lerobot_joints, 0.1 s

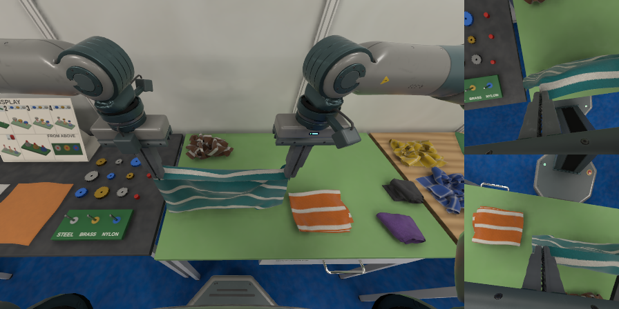R joints 100 39 -80 137 -73 95 98, 399 -151 1104, 0 0 -100, -1 100 0, 3. L joints 108 47 -90 139 108 -89 93, 395 193 1104, 1 0 -100, 1 -100 0, 3. Torso joints 743. Base. Head 0 48. Camera 134 0 1467, 67 0 -75, 0 -100 0
{"right_j1.pos": 99.9, "right_j2.pos": 39.4, "right_j3.pos": -80.4, "right_j4.pos": 136.8, "right_j5.pos": -73.2, "right_j6.pos": 95.1, "right_j7.pos": 98.0, "right_grip.pos": 2, "left_j1.pos": 108.2, "left_j2.pos": 46.9, "left_j3.pos": -89.9, "left_j4.pos": 139.3, "left_j5.pos": 107.5, "left_j6.pos": -89.5, "left_j7.pos": 92.7, "left_grip.pos": 2, "t1.pos": 743.3, "forward.pos": 0.0, "left.pos": 0.0, "turn_left.pos": 0.0, "pan.pos": 0.1, "tilt.pos": 48.0}

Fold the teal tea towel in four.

{"right_j1.pos": 98.7, "right_j2.pos": 39.4, "right_j3.pos": -81.1, "right_j4.pos": 140.3, "right_j5.pos": -74.4, "right_j6.pos": 93.9, "right_j7.pos": 101.1, "right_grip.pos": 5, "left_j1.pos": 107.0, "left_j2.pos": 47.2, "left_j3.pos": -90.5, "left_j4.pos": 142.8, "left_j5.pos": 105.8, "left_j6.pos": -87.9, "left_j7.pos": 95.6, "left_grip.pos": 5, "t1.pos": 743.0, "forward.pos": 0.0, "left.pos": 0.1, "turn_left.pos": 0.0, "pan.pos": 0.1, "tilt.pos": 48.0}
